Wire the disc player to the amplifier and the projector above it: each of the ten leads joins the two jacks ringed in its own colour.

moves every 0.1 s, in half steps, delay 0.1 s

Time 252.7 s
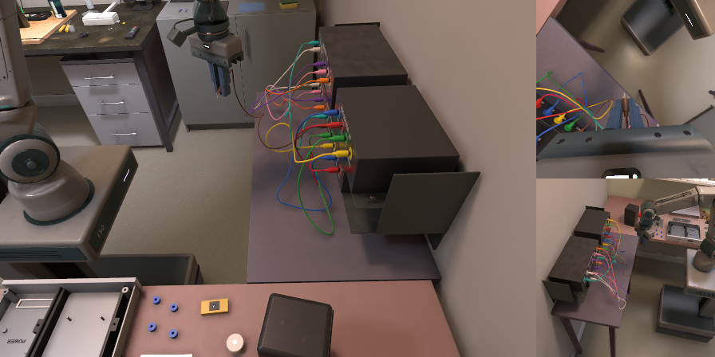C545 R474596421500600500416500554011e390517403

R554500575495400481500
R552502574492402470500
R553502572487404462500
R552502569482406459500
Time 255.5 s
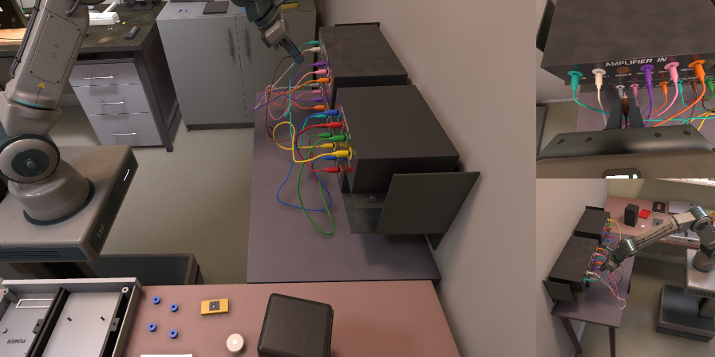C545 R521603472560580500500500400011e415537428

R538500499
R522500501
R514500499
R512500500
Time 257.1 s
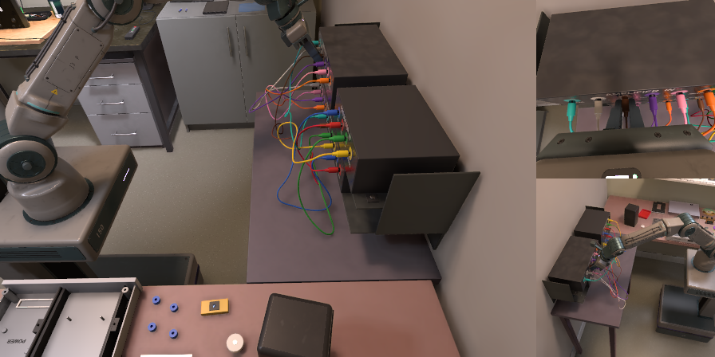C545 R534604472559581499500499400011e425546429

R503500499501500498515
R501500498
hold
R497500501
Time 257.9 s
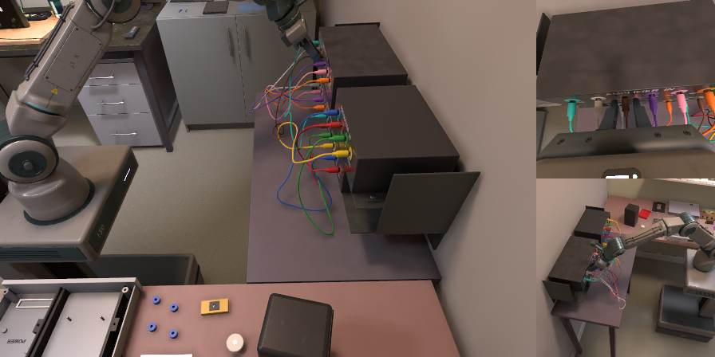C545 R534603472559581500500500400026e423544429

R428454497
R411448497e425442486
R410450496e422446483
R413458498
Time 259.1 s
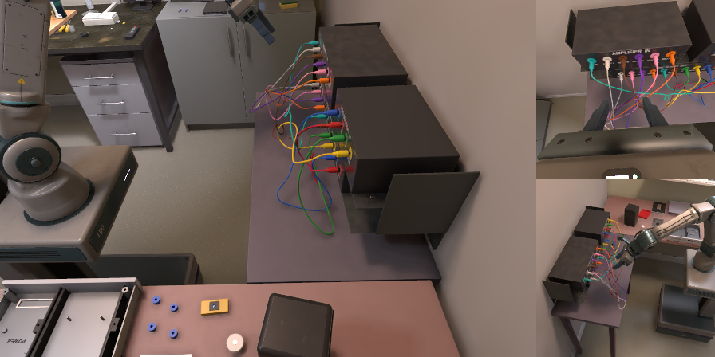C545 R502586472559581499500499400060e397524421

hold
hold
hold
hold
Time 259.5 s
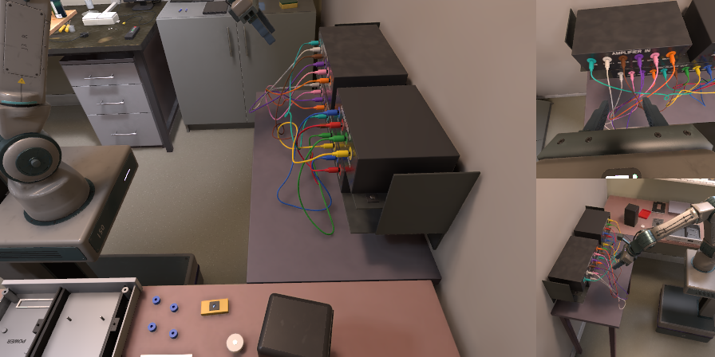C545 R502586472559581499500499400060e398525421

hold
hold
hold
hold
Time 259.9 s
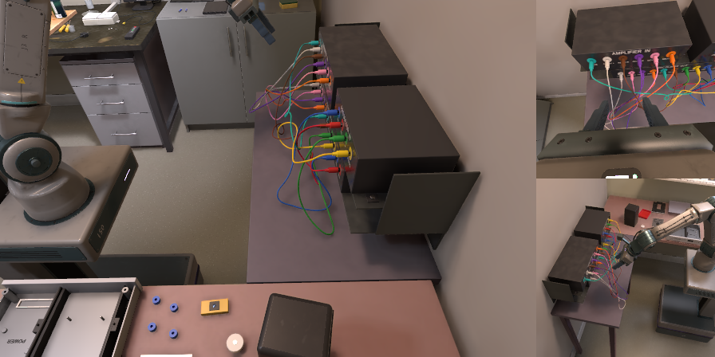C545 R502586472559581499500499400060e398525421

done
